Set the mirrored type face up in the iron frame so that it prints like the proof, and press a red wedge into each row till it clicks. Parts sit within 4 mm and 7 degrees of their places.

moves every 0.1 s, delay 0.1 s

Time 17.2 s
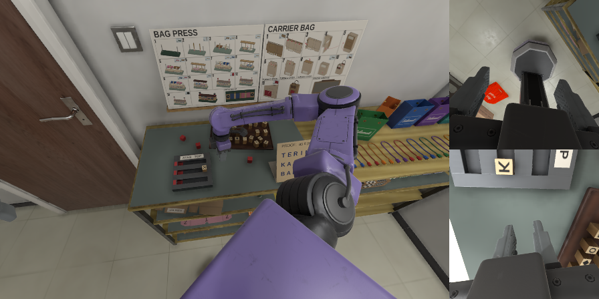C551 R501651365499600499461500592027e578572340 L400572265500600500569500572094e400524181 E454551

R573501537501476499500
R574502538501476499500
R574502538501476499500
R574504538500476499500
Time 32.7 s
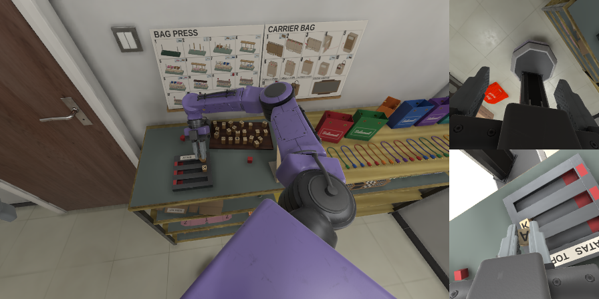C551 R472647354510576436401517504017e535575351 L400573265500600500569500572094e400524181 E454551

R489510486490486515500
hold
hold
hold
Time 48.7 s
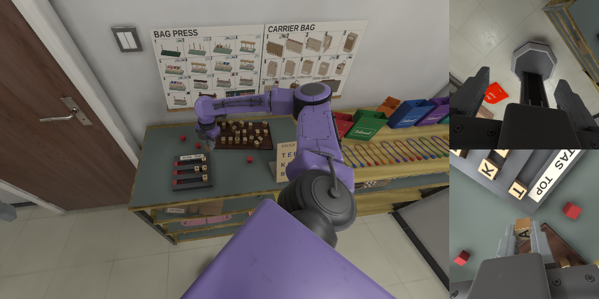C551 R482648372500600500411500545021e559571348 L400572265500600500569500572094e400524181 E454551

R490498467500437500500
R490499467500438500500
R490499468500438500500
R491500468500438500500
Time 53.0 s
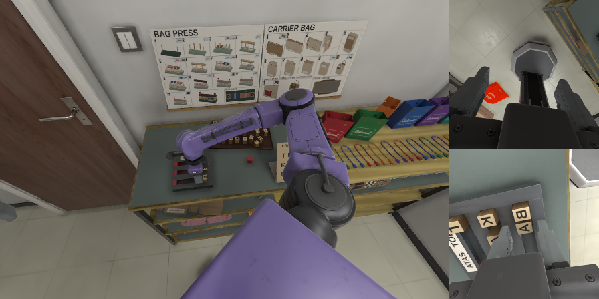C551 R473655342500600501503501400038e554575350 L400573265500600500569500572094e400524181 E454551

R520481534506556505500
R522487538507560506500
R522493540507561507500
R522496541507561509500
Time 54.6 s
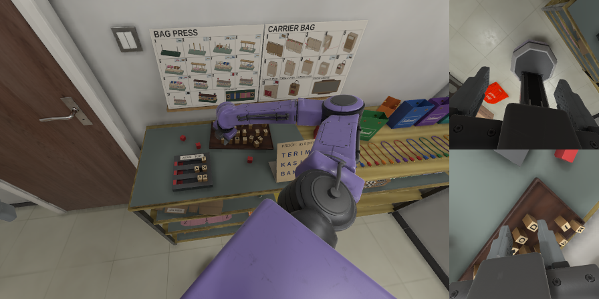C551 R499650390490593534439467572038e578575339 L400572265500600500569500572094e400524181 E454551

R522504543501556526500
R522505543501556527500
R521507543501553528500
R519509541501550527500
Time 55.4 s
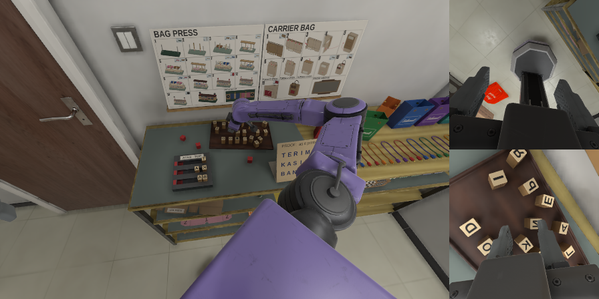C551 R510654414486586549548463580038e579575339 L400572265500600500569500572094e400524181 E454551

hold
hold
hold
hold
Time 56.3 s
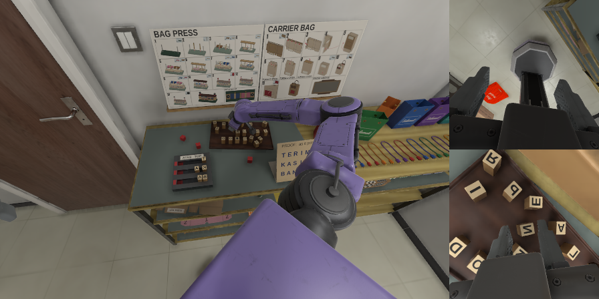C551 R511658418485585550557466575038e576576341 L400572265500600500569500572094e400524181 E454551

R497513508
R498509505
hold
R500502501
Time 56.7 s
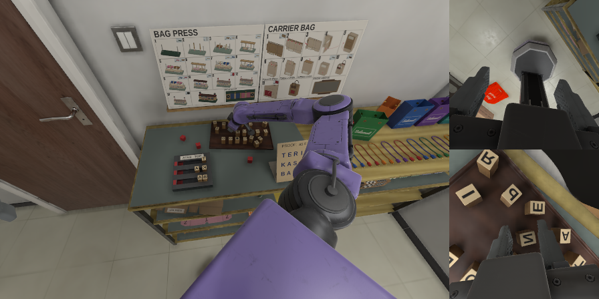C551 R510662420485585550557466575038e573576343 L400572265500600500569500572094e400524181 E454551

hold
hold
hold
R500500500500500500462
hold
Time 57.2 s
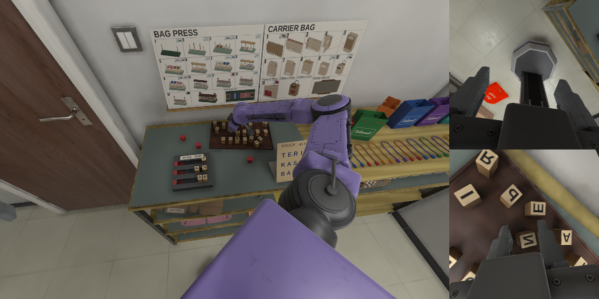C551 R510662421485585550557466575037e573576343 L400572265500600500569500572094e400524181 E454551

hold
hold
R501495498
R502487493
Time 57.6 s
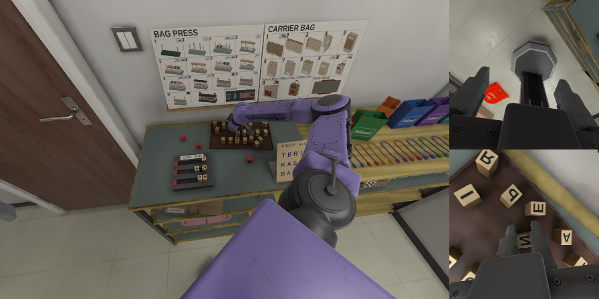C551 R510662421485585550557466575021e573576343 L400572265500600500569500572094e400524181 E454551

R503476485
R503467477500499499500
R496466465498496499500
R484470452494491499500
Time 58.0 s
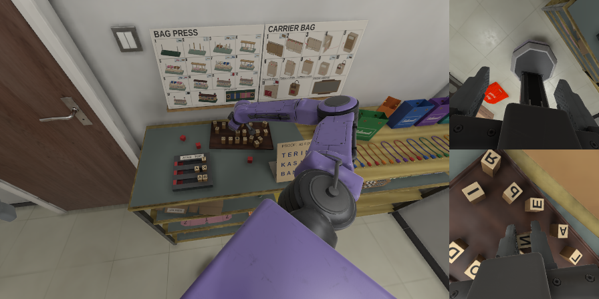C551 R511656416485585550557466575021e579575339 L400572265500600500569500572094e400524181 E454551

R472478441491486499500
R463485434489483499500
R458491431488481499500
R456493430488480500500
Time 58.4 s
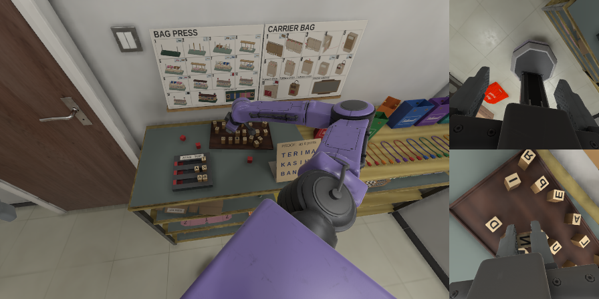C551 R503649400480589541546472584021e583576336 L400572265500600500569500572094e400524181 E454551

R455495430488479501500
R454496429489478502500
R454496429489478503500
R454497429490478503500
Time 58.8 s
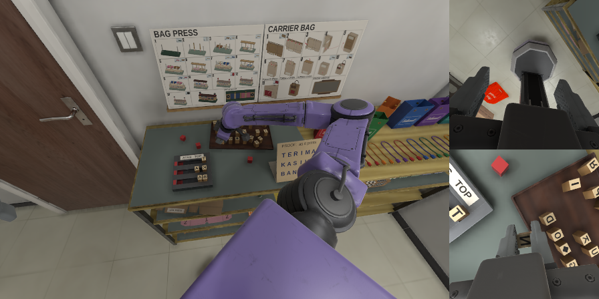C551 R490647379472593526527482594021e581575338 L400572265500600500569500572094e400524181 E454551

R455498429490479504500
R456500429490479505500
R459503432491480506500e477498514
R463507438492482506500e477499514
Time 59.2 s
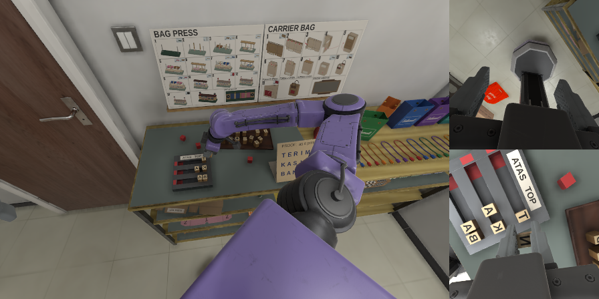C551 R476647359465593510507492599021e575573342 L400572265500600500569500572094e400524181 E454551

R468510446494484505500e477501513
R474512457495488505500e479501511
R482511469496491504500e484502508
R490508481e491501504
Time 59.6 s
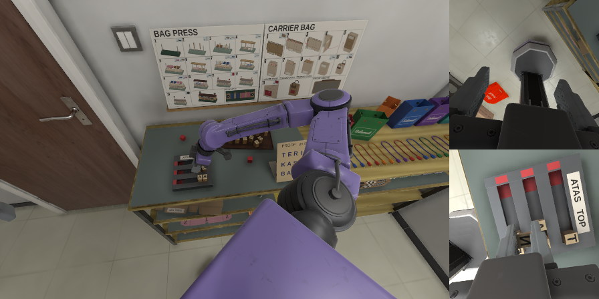C551 R467649343459591498491498600021e568573345 L400572265500600500569500572094e400524181 E454551

Re496501503
hold
hold
hold
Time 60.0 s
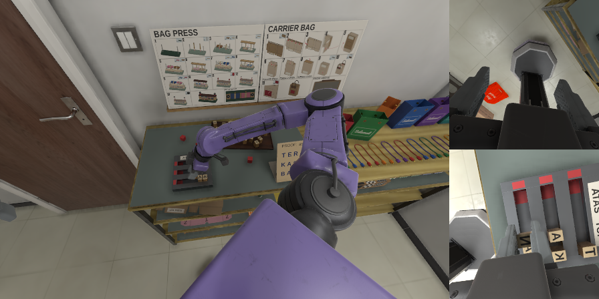C551 R465651339458591495488500599021e567573345 L400572265500600500569500572094e400524181 E454551

R499505500500500504500
R499510500499500507500
R500514500499500508500
R500516500
R500515500
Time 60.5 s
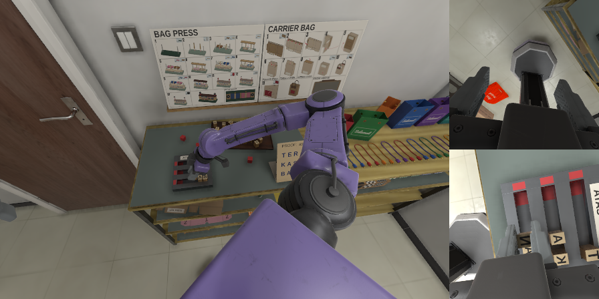C551 R465654339453588494487500599021e569575345 L400572265500600500569500572094e400524181 E454551

R500514500
R500512499
R500510499
R500508499
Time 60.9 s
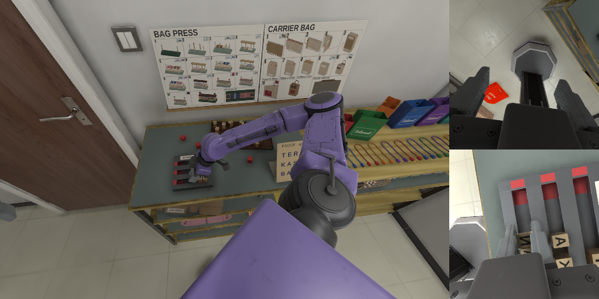C551 R465658339451587494488500599021e568576345 L400572265500600500569500572094e400524181 E454551

R500507500
hold
hold
hold
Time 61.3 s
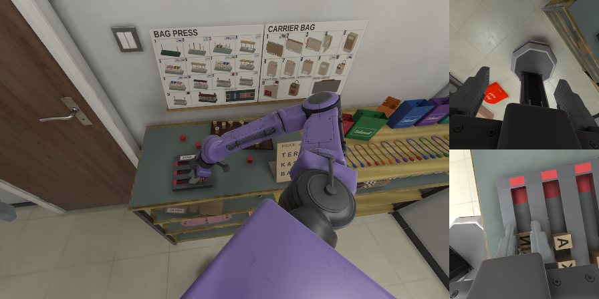C551 R465660339451587494488500599021e567576345 L400572265500600500569500572094e400524181 E454551

hold
R500500500500500500510
R500500500500500500508
hold
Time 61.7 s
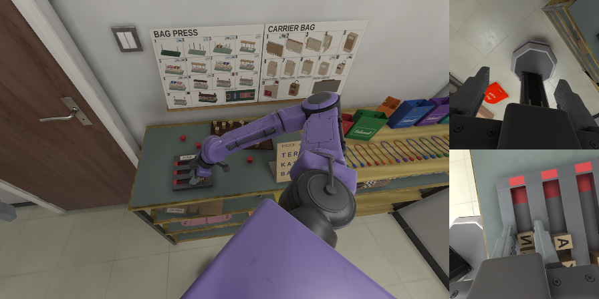C551 R465660339451587494488500599029e567576345 L400572265500600500569500572094e400524181 E454551

hold
R500498500
R500490500
R501480502500501500500
R507471513501505500500
R514468527502510500500
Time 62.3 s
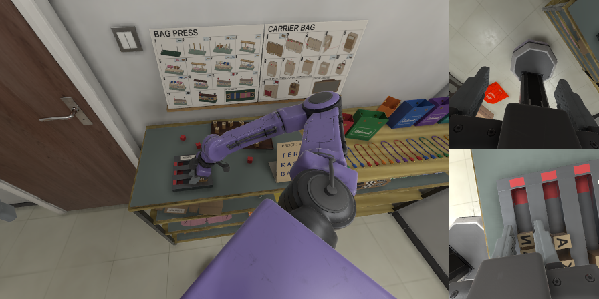C551 R465657339451587494488500599029e569575345 L400572265500600500569500572094e400524181 E454551

R523473545504516500500
R530482559505520501500
R535492569506523502500
R537499574507524503500
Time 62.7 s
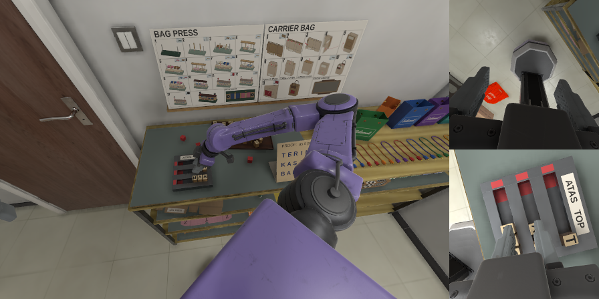C551 R471649352451587505503496600029e578575339 L400572265500600500569500572094e400524181 E454551

R538503575507524504500
R539505576507524505500
R540506575507524506500
R541506575507524507500
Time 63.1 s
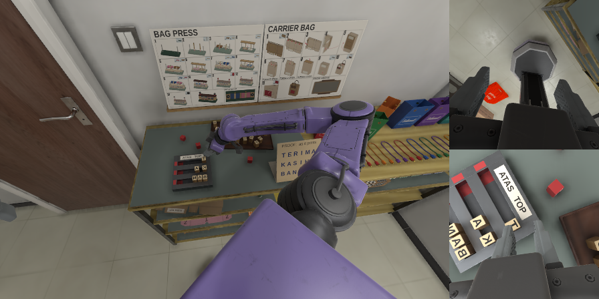C551 R482650375451584523528490595029e585576335 L400572265500600500569500572094e400524181 E454551

R541506574507524508500
R541506574508523509500
R541506574508523510500
R540507573508522512500
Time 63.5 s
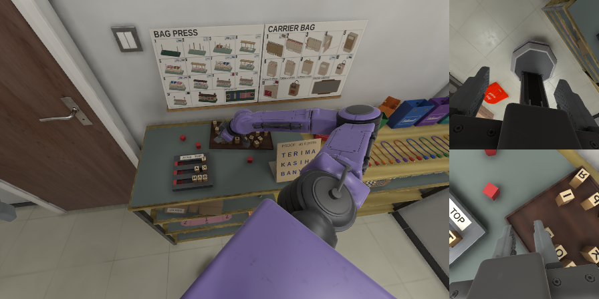C551 R494652397452577541551487585029e587577333 L400572265500600500569500572094e400524181 E454551

R536508569507520512500
R531508563506518511500
R525508553505514510500
R518507542504511508500
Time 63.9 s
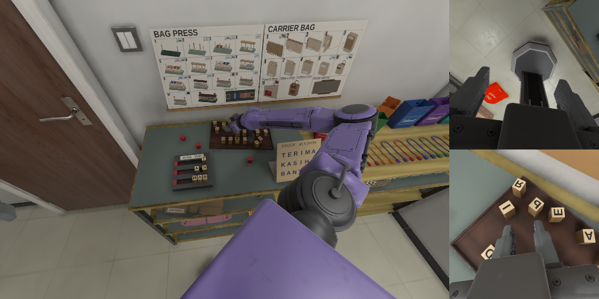C551 R505654417453569556569489571029e583577335 L400572265500600500569500572094e400524181 E454551

R511505528
hold
hold
hold
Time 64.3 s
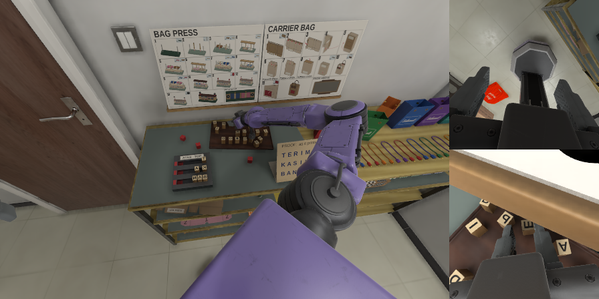C551 R509656426454564561575492566029e581577338 L400572265500600500569500572094e400524181 E454551

hold
hold
R498502503500501500500
R496505506
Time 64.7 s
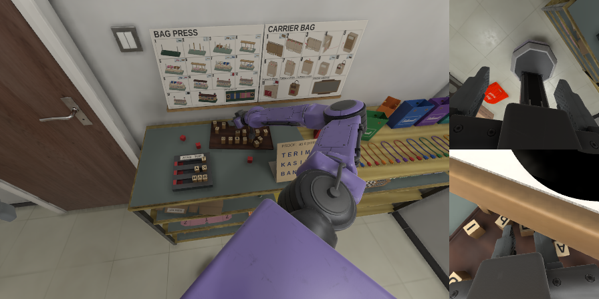C551 R509656426454564561575491566029e580577338 L400572265500600500569500572094e400524181 E454551

R494508509500502500500
R493509510
R494509509
R494508507
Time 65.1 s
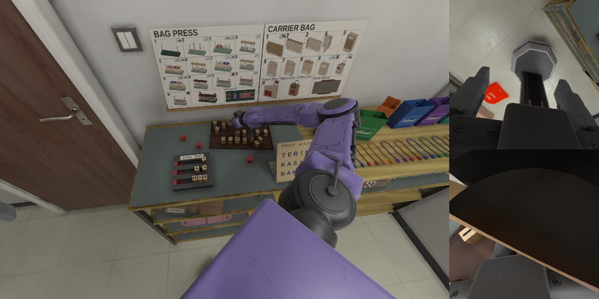C551 R507659429455564562576491564029e576577341 L400572265500600500569500572094e400524181 E454551

R496505505
hold
hold
hold
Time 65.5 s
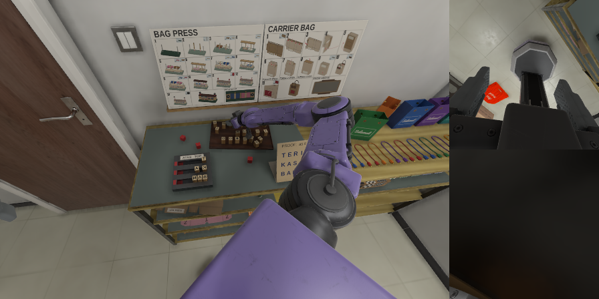C551 R506660431455564562576491564029e574577342 L400572265500600500569500572094e400524181 E454551

hold
R500500500500500500471
hold
hold
hold
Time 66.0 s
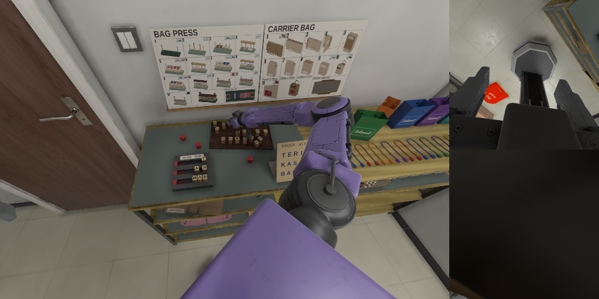C551 R506660431455564562576491564021e574577342 L400572265500600500569500572094e400524181 E454551

R502497496
R507493490
R508487481500498500500
R504483470499495499500
R494480460498489498500
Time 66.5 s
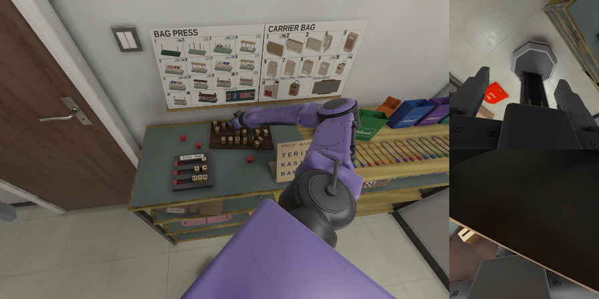C551 R508657426454564561575491565021e579577338 L400572265500600500569500572094e400524181 E454551

R482479451496484496500
R471479447495479496500
R463480446495476496500
R459481447495474497500
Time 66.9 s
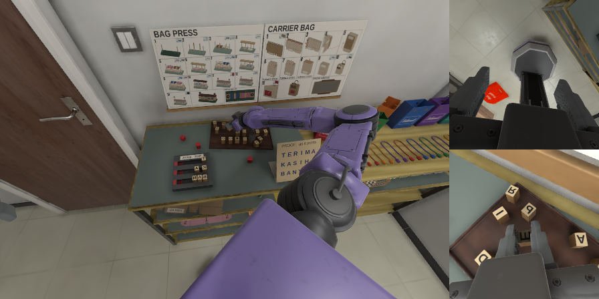C551 R502651412447569550563491578021e587578333 L400572265500600500569500572094e400524181 E454551

R458484447495474498500
R458486447495474499500
R458488447495474500500
R458490446496474501500
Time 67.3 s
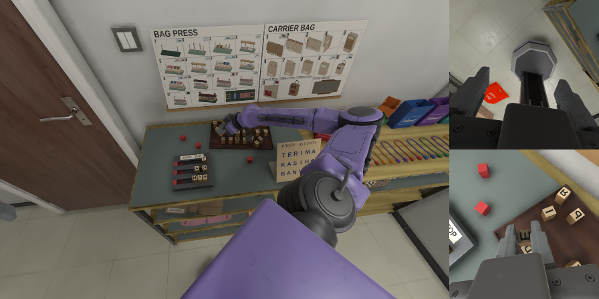C551 R490647397438572532540494591021e587577332 L400572265500600500569500572094e400524181 E454551

R458491446496474503500
R459493446497474504500
R461496446498474505500
R464500448498476506500
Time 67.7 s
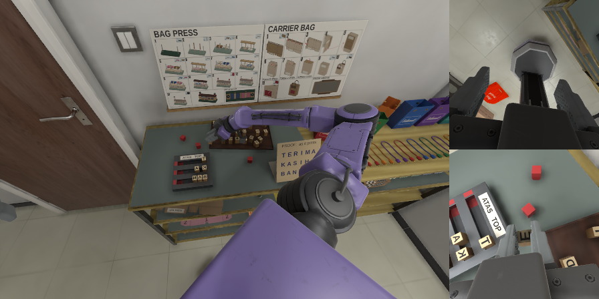C551 R477644381430570511514498599021e584576335 L400572265500600500569500572094e400524181 E454551

R469506452498478506500
R475511459499481506500
R481514466499485505500
R487512476500489504500e489502507
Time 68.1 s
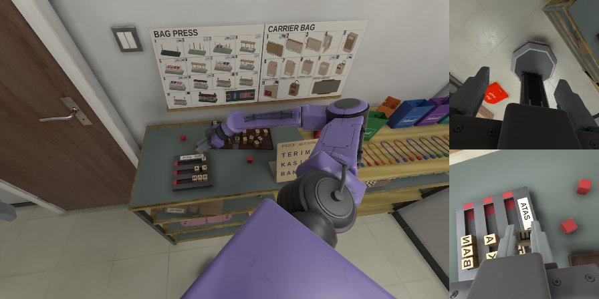C551 R469647367425566495493500600021e579575339 L400572265500600500569500572094e400524181 E454551

R493509485e493503504
R497504493e497503501
R499501497500499501500e499501500
Re499500500
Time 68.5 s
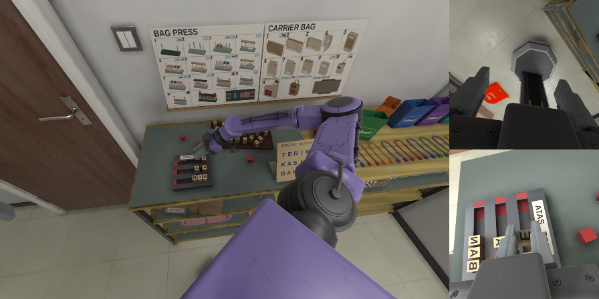C551 R467648364424565491488500599021e578576340 L400572265500600500569500572094e400523181 E454551

R500500500
hold
hold
hold
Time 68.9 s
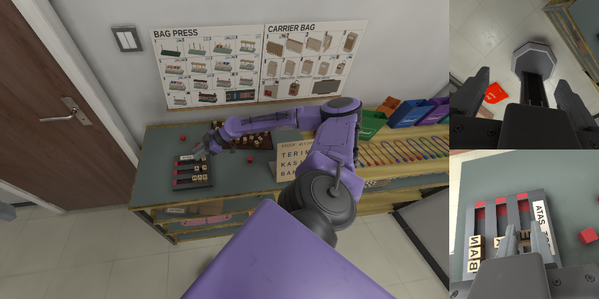C551 R467649364424564491488500599021e578576340 L400572265500600500569500572094e400524181 E454551

R501504500
R501509500
R501514500
R500516500
R500516500
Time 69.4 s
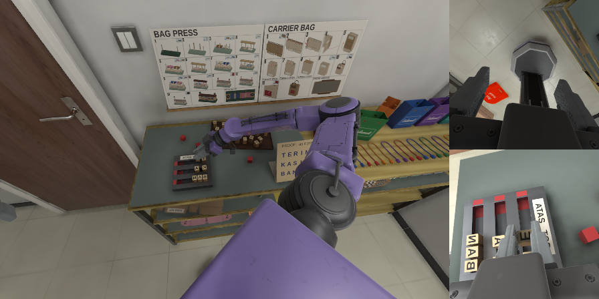C551 R467652364424564491488500599021e577576340 L400572265500600500569500572094e400524181 E454551

R500514500
R500512500
R500510500
R500509500
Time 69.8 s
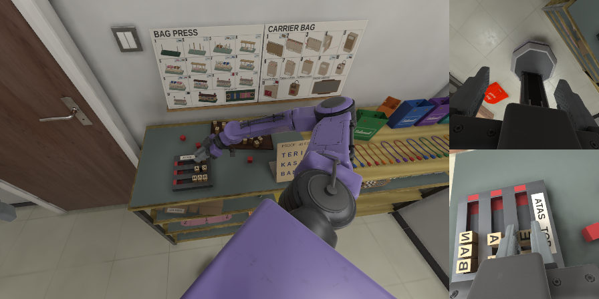C551 R467656364424564491488500599021e575577341 L400572265500600500569500572094e400524181 E454551

R500508499
R500505499
hold
hold
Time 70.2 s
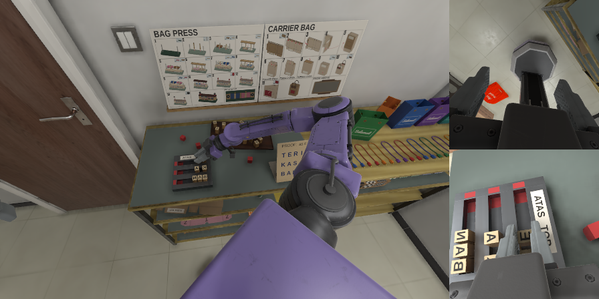C551 R467658364424564491488499599021e574577342 L400572265500600500569500572094e400524181 E454551

hold
hold
R500500499499499500510
R500500499499499500506
hold
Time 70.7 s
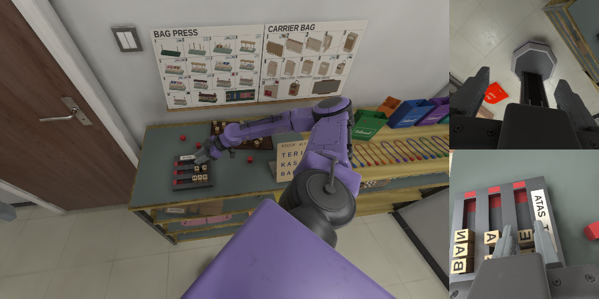C551 R467658364424564490487500599028e574577342 L400572265500600500569500572094e400524181 E454551

R500500500500500500500
R501495500
R501487500
R508479503501500497500
